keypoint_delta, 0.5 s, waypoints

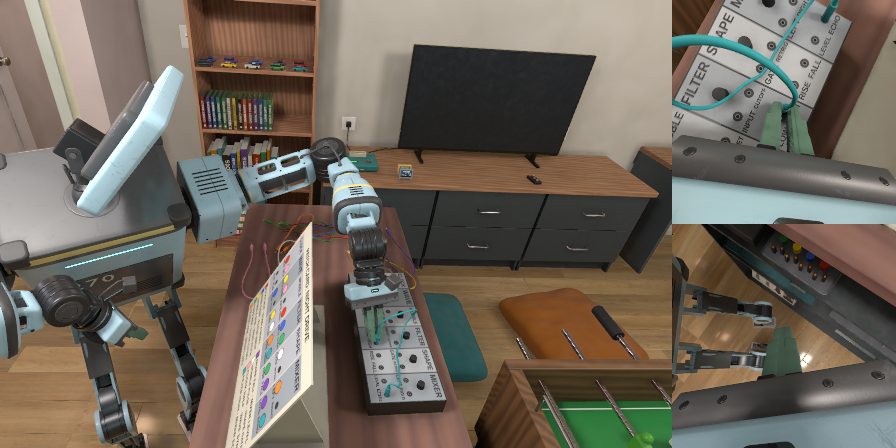R -379 720 613, 33 85 41, 78 0 -63, 0. L 137 715 635, 17 86 -48, -95 1 -32, 8. Base. Camera 781, 4 55 83, 100 -7 0

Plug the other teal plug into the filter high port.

R502501499497499503504500497 L502515498504505510488506505 B500500500
